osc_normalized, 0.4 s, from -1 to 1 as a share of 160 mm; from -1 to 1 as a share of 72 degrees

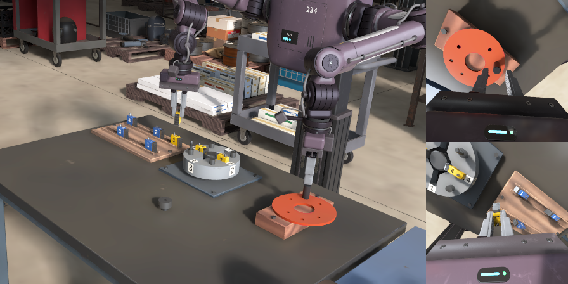R 515 -148 138, 0 0 -100, 56 -83 0, 13. L 533 315 101, 0 0 -100, -88 -47 0, 34. Base. Camera 1679 924 660, -73 -58 -36, -65 76 8

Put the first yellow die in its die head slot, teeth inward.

[-0.046, 0.530, 0.016, -0.003, 0.000, -0.221, 1.00, 0.001, 0.002, -0.001, 0.000, 0.000, 0.000, 0.39, 0.000, 0.000, 0.000]
